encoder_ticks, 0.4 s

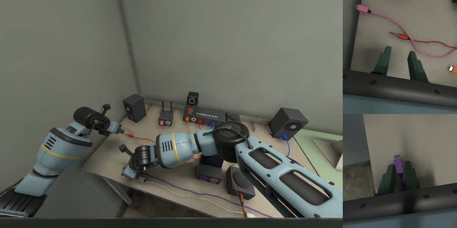R joints 85 -7 -111 81 -121 37 31, 373 218 16, 16 55 -82, 96 -28 0, 20. L joints 42 36 -22 104 -138 89 11, 534 290 113, 45 -14 -88, -29 -96 1, 34. Torso joints 506. Base. Head 0 40. Camera 113 0 591, 76 0 -64, 0 -100 0
3017,1965,781,2968,667,2469,2404,20,2522,2455,1798,3228,477,3060,2173,34,506,0,0,2048,2049,2505

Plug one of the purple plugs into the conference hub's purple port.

3024,1967,785,2975,671,2474,2404,0,2522,2455,1799,3228,478,3061,2173,34,506,0,0,2048,2049,2505
